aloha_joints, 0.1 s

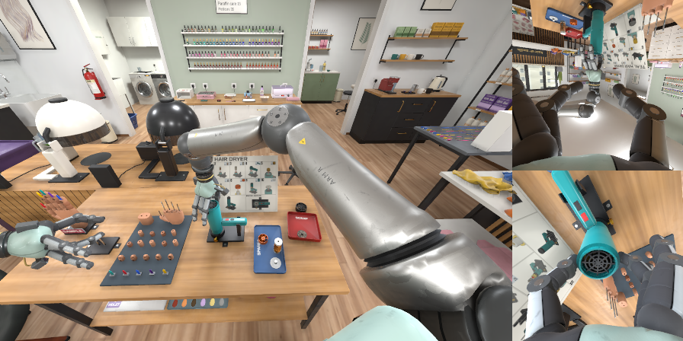R joints 108 2 -128 64 -63 32 21, 644 -60 196, -1 -1 -100, -67 74 0, 51, tips 0 -35 144, 23 79 144, 0 35 146, -23 78 145. L joints 83 69 -93 86 -31 56 -37, 593 268 301, 16 -93 -34, 99 17 1, 43, tips 0 32 145, 23 -103 129, 0 -29 147, -23 -103 129. Torso joints 766. Base. Head -24 36. Camera 137 -33 728, 74 -32 -59, -40 -92 0
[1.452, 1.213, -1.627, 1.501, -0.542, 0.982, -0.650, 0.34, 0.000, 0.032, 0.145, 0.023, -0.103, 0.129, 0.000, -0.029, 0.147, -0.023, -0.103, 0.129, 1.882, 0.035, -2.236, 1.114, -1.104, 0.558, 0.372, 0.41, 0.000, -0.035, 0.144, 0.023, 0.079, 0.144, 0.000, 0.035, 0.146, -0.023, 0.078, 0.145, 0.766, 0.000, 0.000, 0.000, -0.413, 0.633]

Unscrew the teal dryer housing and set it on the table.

[1.450, 1.214, -1.627, 1.502, -0.540, 0.982, -0.651, 0.34, 0.000, 0.032, 0.144, 0.023, -0.103, 0.128, 0.000, -0.030, 0.147, -0.023, -0.103, 0.128, 1.894, 0.023, -2.264, 1.120, -1.079, 0.584, -0.096, 0.29, 0.000, 0.002, 0.130, 0.023, 0.079, 0.144, 0.000, -0.020, 0.118, -0.023, 0.077, 0.145, 0.767, 0.000, 0.000, 0.000, -0.410, 0.633]
